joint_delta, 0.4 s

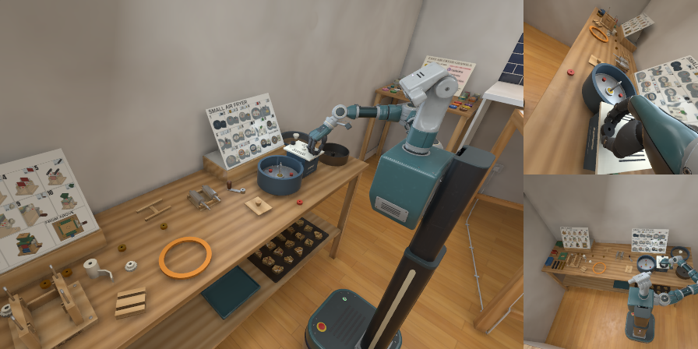R joints 98 65 -103 101 116 -54 -43, 520 -198 148, 3 1 -100, 35 94 1, 18, tips 14 30 124, 23 64 125, 7 63 125, -10 40 61, -21 39 55. Torso joints 675. Base. Camera -130 884 815, 57 -61 -55, -71 -71 5

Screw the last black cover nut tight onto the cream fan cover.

R560526431575355583778485t505530488i498485495m499483493r500501497l500501497 B500500500
